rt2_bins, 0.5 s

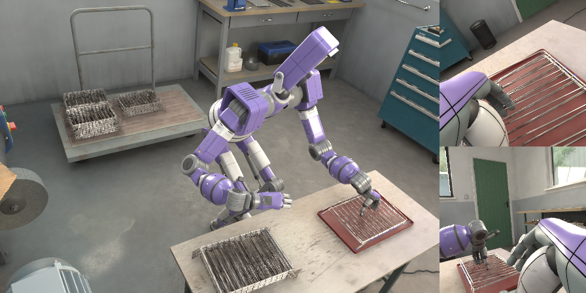R 429 -216 755, -7 79 -61, 78 43 46, 36, tips 15 21 124, 21 72 126, 4 72 125, -12 73 122. L 609 243 581, 13 -2 -99, -16 -99 0, 69, tips 15 -4 125, 21 -89 126, 4 -87 125, -13 -88 121. Base. Camera 990 -1088 1738, -59 53 -60, 61 79 10

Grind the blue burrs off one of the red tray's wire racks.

0 128 128 128 128 128 128 159 128 128 128 128 128 128 128 128 128 128 128 128 127 128 132 155 123 132 118 130 115 125 127 137 127 128 132 128 129 131 128 128 128 128
